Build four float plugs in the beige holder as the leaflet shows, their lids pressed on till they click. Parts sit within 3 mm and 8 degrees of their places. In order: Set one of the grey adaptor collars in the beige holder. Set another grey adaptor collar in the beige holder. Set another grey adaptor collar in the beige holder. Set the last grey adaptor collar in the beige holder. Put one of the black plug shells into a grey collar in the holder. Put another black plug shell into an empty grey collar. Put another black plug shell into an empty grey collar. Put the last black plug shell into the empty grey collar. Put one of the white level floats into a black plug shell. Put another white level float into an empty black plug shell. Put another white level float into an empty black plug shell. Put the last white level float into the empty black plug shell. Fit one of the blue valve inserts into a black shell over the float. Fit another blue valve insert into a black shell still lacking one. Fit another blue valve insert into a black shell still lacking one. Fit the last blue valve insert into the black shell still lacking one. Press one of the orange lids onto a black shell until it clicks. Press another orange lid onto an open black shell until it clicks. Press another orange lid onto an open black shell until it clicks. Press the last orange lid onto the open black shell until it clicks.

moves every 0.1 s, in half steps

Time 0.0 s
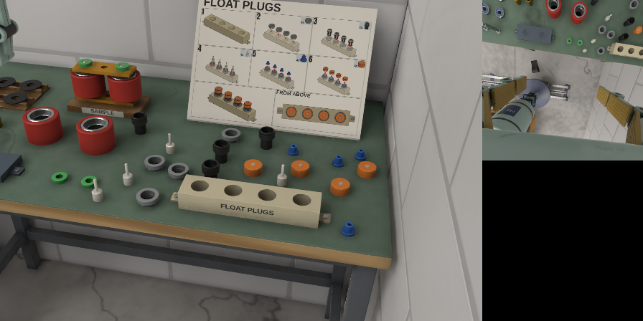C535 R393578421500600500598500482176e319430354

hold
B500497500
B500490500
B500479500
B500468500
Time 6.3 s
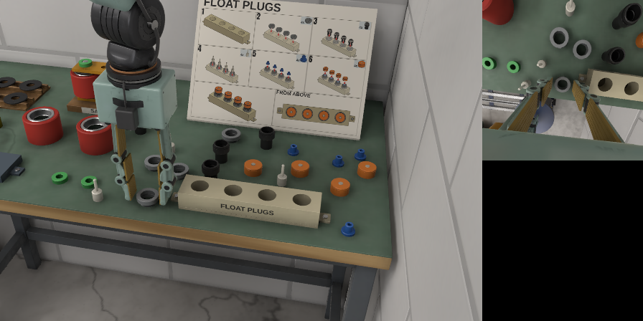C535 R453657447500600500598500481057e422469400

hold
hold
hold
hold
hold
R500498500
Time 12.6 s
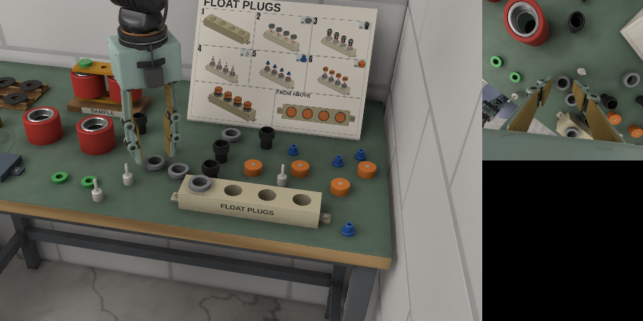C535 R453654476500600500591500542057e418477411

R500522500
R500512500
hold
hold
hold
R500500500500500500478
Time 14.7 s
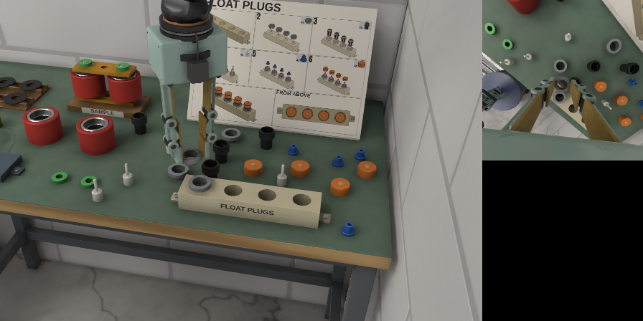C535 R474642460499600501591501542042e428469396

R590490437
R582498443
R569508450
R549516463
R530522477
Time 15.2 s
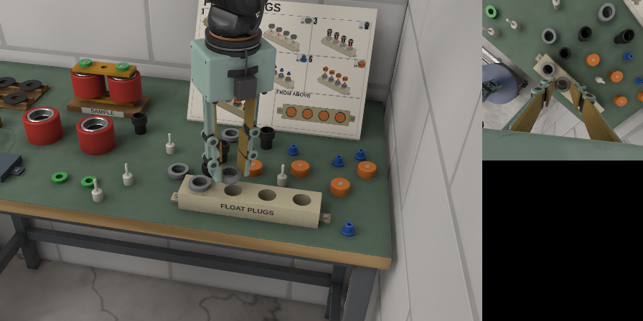C535 R494642445499600501591501542042e439470387

R512522490
R503516497
hold
hold
hold
hold
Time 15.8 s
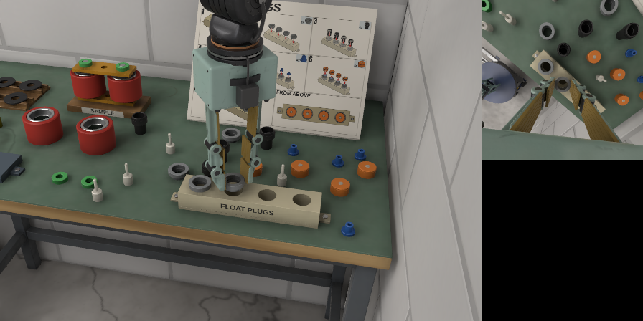C535 R495645444500600500591500542042e441472388

hold
R501502501
R501504501
R501508501501500501500
R500508500
R500510500
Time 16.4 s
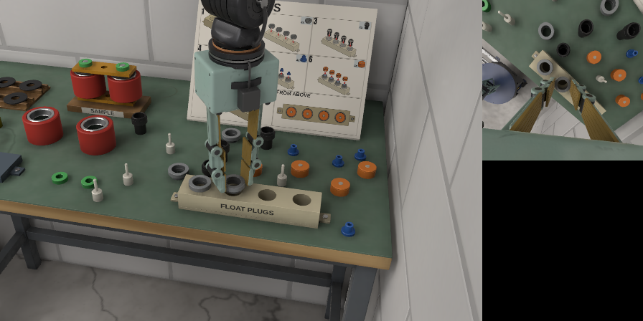C535 R495646445499600501591501542042e442473388

R500510500
R501510499
R501510499
R500498500
hold
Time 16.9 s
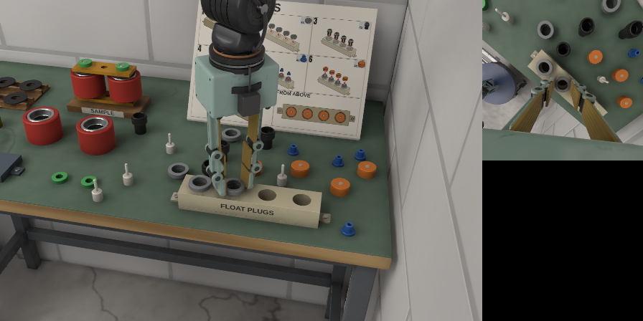C535 R495648444499600501591501542042e442474389

hold
hold
hold
hold
R500496500499500499500
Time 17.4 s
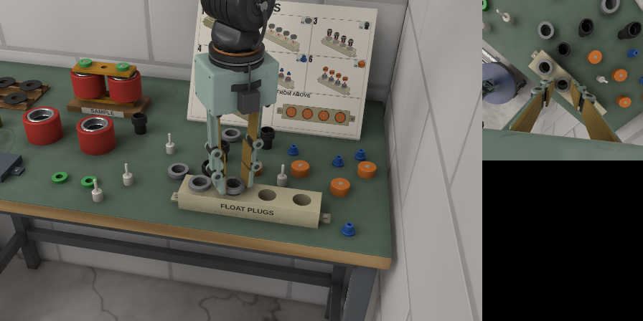C535 R495647444499600501591500542042e442473388

R500490500
R499488501
R500492500
R500496500
R500496500
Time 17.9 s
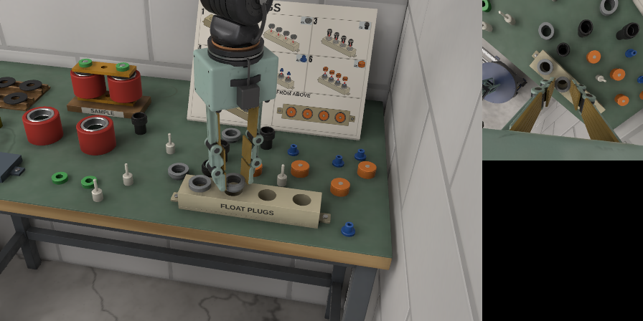C535 R495645444500600500591500542042e441472388

hold
hold
R500500500
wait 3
R500504500
R500508500499500501500
R500510500
R500510500
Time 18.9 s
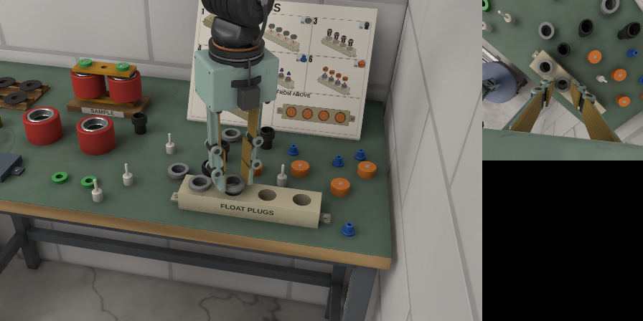C535 R495646445499600499591501542042e442473389

R500508500
R500510500
R500510500
R500508500
R500506500
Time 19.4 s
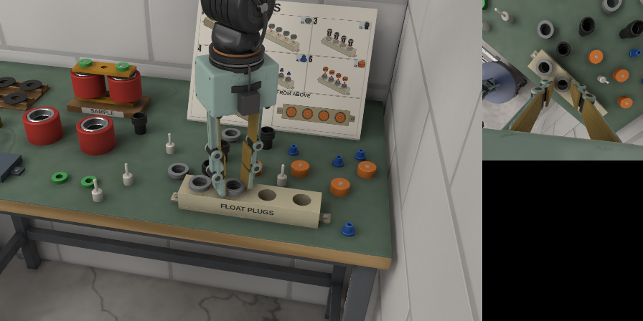C535 R495649445499600499591501542042e443474390

R500504500500500500511
hold
hold
hold
hold
hold
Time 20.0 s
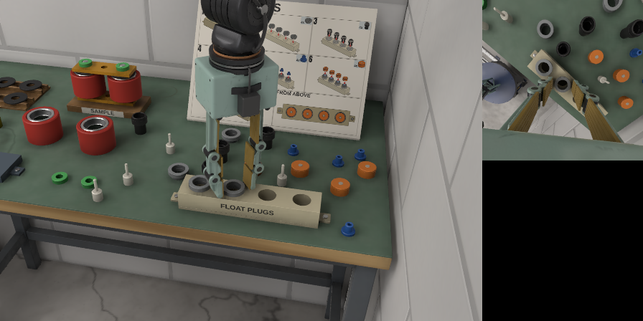C535 R495649445499600499591501542054e443475390

R497484500501500499500
R492470506501500499504
R471464522
R453470541
R439478550
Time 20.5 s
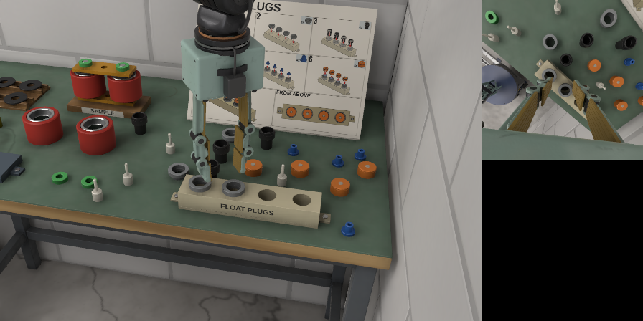C535 R488642450500600500591500542058e437471390

R438484551
R436494553
R436498553
R435504551
R439512550
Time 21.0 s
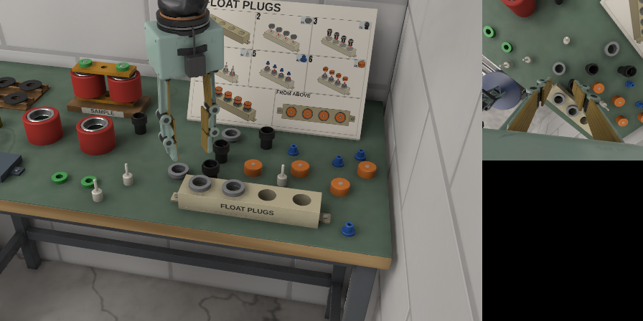C535 R471641464500600499591500541058e426470398

R453520538
R471524525
R488522510
R497512503
R500504500
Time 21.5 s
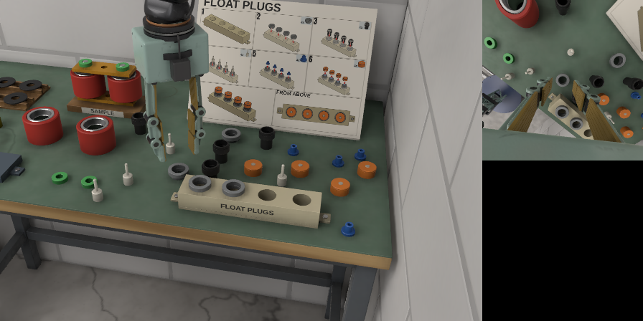C535 R466646469500600500591500542058e424473403

hold
hold
hold
R500514500
R500528500
R500536500
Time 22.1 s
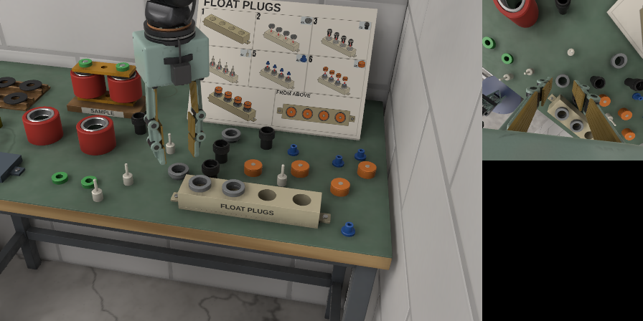C535 R466648469500600500591500542058e425475404

R500532500
R500530500
R500530500
R500524500
R500514500
